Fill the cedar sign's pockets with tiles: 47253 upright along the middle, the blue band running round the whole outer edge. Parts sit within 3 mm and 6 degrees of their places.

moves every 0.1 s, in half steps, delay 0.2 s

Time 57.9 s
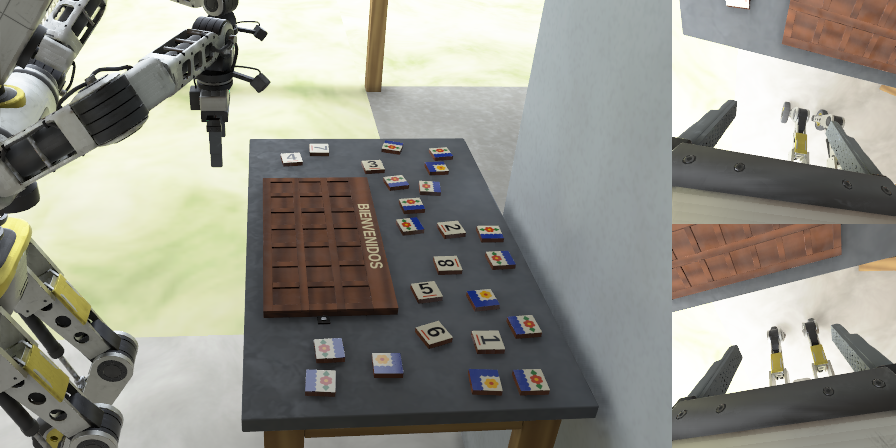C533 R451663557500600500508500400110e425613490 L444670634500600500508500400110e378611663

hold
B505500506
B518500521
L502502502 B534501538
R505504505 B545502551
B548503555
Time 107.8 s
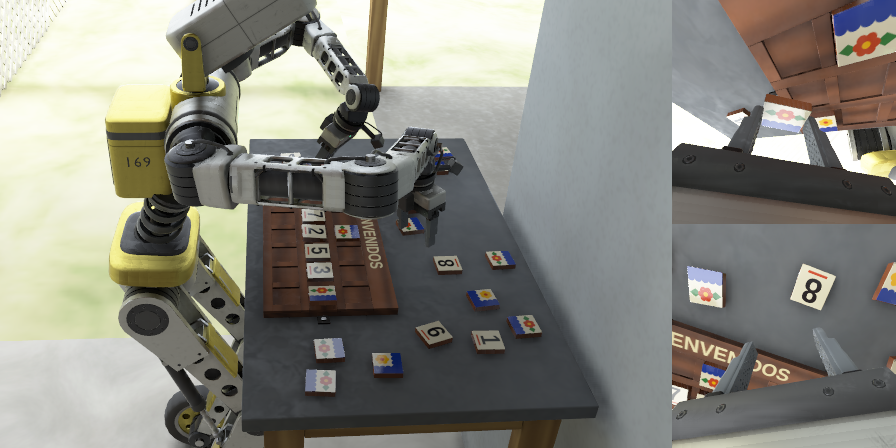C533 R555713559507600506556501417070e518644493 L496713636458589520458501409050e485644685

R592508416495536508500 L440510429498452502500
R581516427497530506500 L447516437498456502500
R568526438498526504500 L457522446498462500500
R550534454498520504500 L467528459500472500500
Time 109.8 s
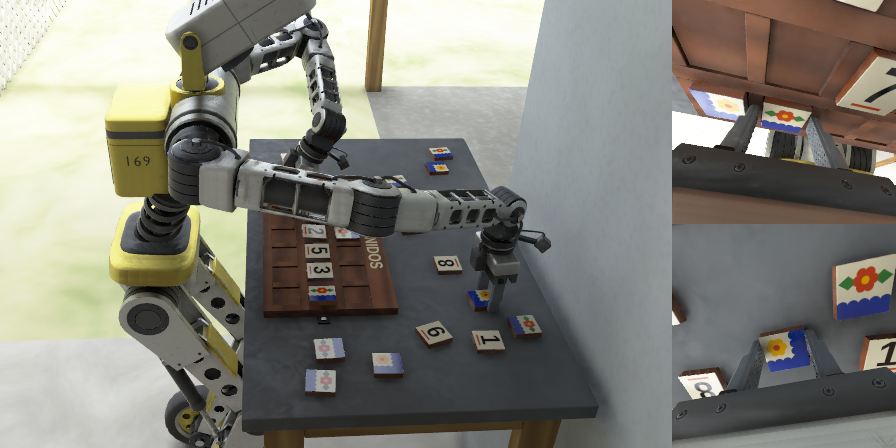C533 R584729534500600500519500402050e521658502 L478725614454589497508500400058e489651682

R500484500e502486498 L500484500
R498468500500498500500e499472492 L500466502
R482456498500488500500e493468469 L503464516500498498500
R462452497500476500500e488464453 L507470533500498498512
R440456499500462502500 L510476551500496498500
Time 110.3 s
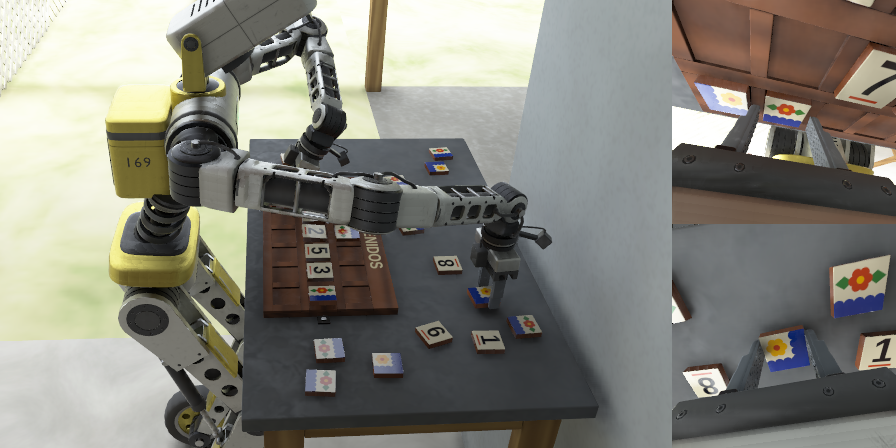C533 R583725534501600500521500402050e521653499 L478720615454589496508500400058e486648685

R422466497500448502500 L512482567500496496500
R406478498500438500500 L513490585501496494500
R394488497502430500500 L512494595503494494500
R388496496500428502500e463488439 L509498599503494494500
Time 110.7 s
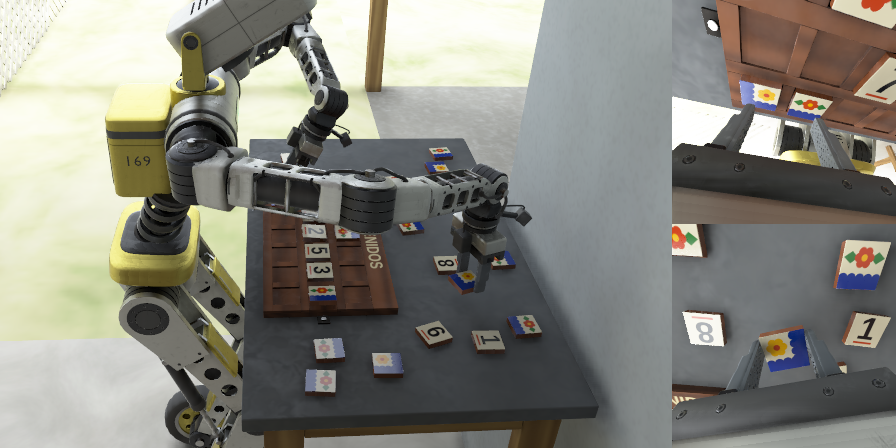C533 R569716533501600500552499414050e515647484 L480715628457590495511500401070e471647695

R388500496500428502500e464488449 L507502601503494494500
R388502496500426502500e464492453 L503504605503494494500
R390504494500428502500 L499506602503494494500
R402512495500436502500 L496512590502496496500
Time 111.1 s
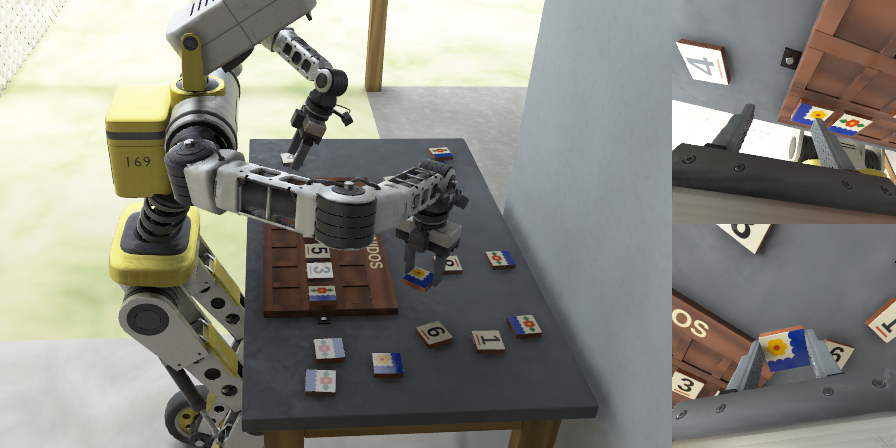C533 R544715532501600500589499454050e506644470 L482715650461592493516500401070e448651701

R418520497500446502500 L496518574502496496500
R440524499500460502500 L497522556
R460522501500474502500 L497520538502498498500
R480514500500486500500 L498512520
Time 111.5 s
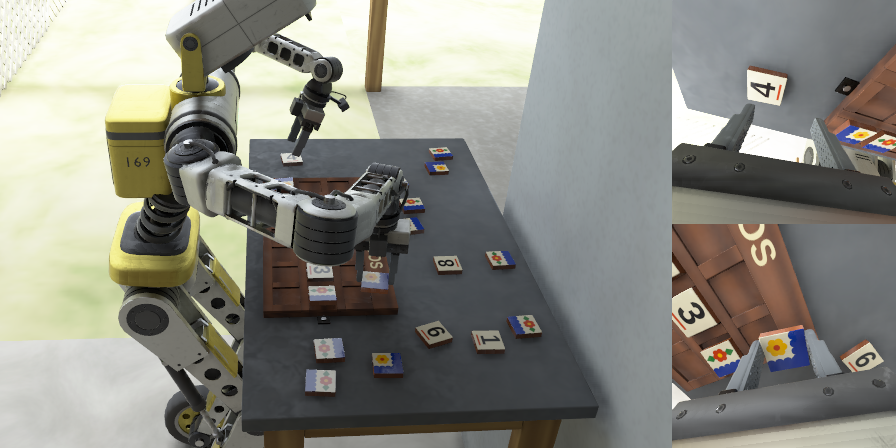C533 R524718531500600500600500498050e501646464 L481718668465593492520499402070e435654702

R494504499 L499504506
hold
hold
R498504504
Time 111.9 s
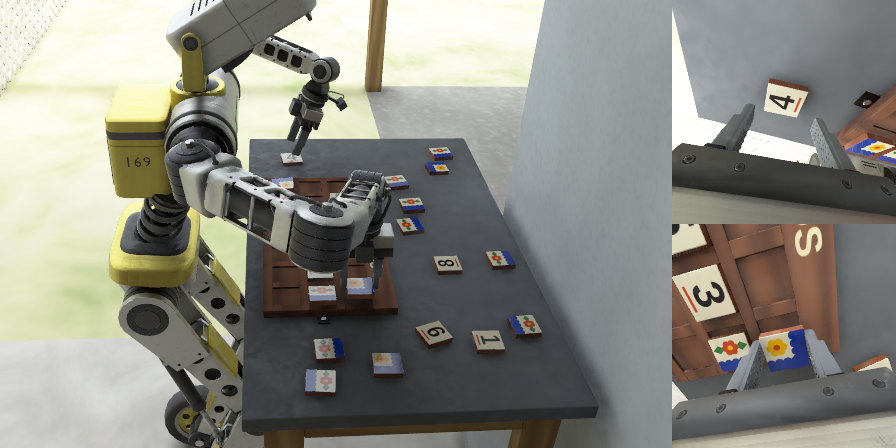C533 R520721531500600500600500508050e501647464 L481720672465593493520500402070e434654702

R497506506 L500502500
R498510504500498500500 L498516500
R498514502 L494530499
R500516500 L496532500
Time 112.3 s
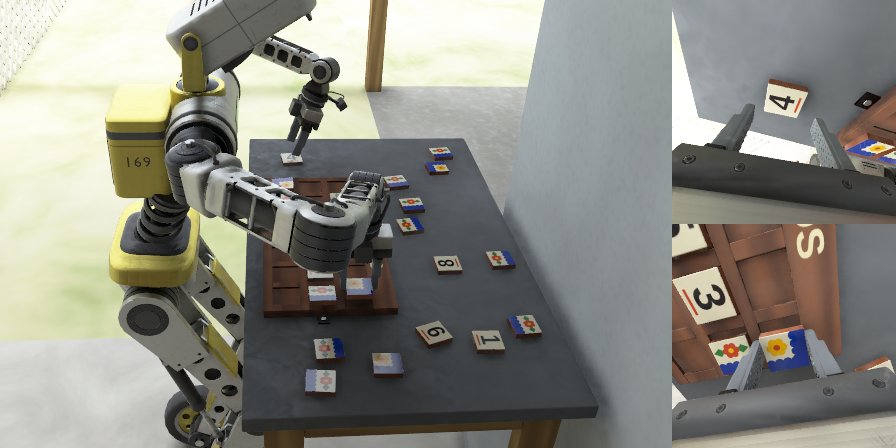C533 R520722532500600500600500508050e501648465 L481721672465594493520500402070e434654702

R500516500 L498528500500500498500
R500512500 L500520500
R500508500500500500510 L500512500500500500471
R500508500500500500508
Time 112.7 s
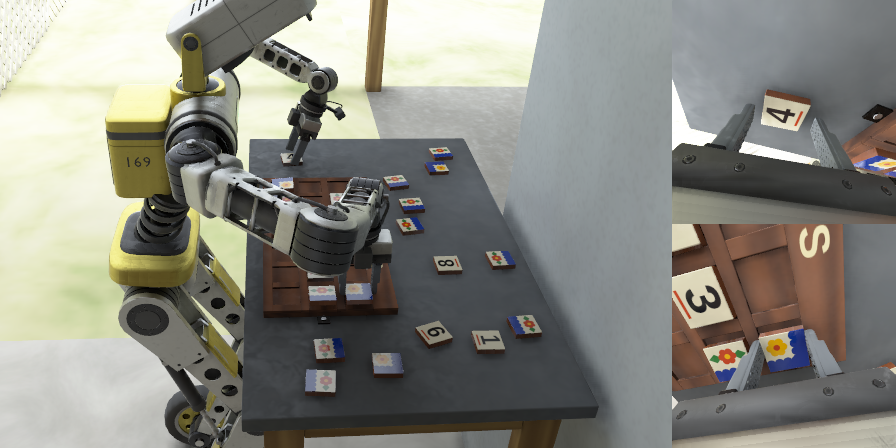C533 R520725532500600500600500508050e502649465 L480728672466594493520500402070e435654702

hold
hold
R500498500 L500496500
R500482500 L500484500
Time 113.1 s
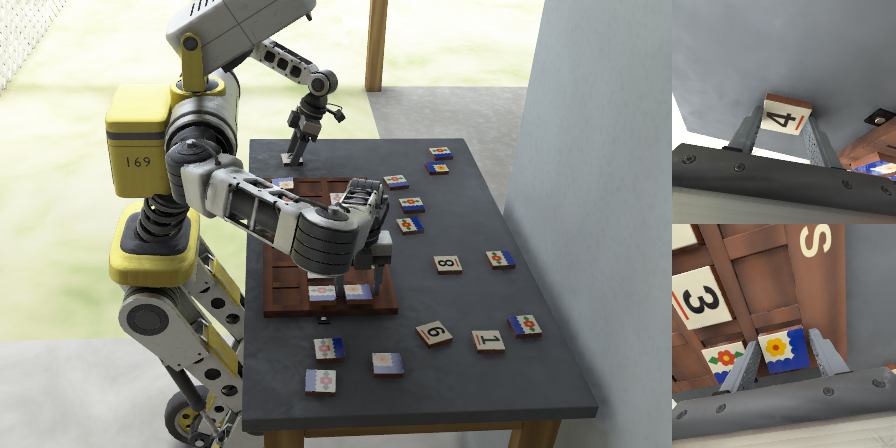C533 R520726532500600500600500508058e502650465 L480728672466594493520500402050e436654702

R500466498 L500468498500502500500
R503466488496500500500e493478493 L505460484500514500500
R508474473492502499512e491478493 L515458469500528500500
R514478455488502501500 L522462450500546500500
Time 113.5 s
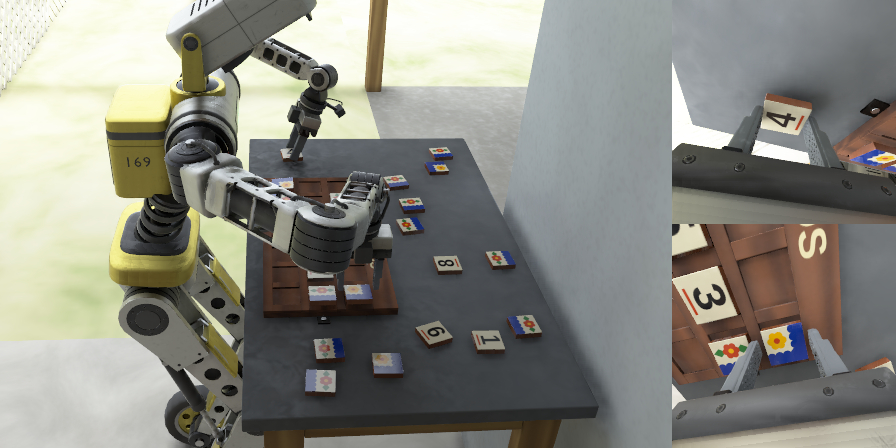C533 R520720531500600499600500508058e501647464 L480722671466594495516500401050e435654702

R517482441482502500500 L528468432500560500500
R518488429478502498500 L531478418500572500500
R521492422476502498500 L532488408500580500500e636462464
R523494420476502498500 L529496402500584500500e643458446
